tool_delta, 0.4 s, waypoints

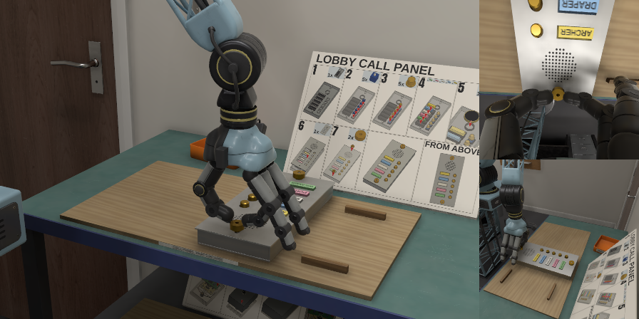R 2 493 1013, 1 100 0, 89 0 -46, 16, tips 0 -22 158, 30 106 171, 0 17 160, -30 106 171. Camera 557, 0 35 94, 100 -1 0

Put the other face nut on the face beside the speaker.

R500500502500500500505t500498500i500500500m500502500r500501499
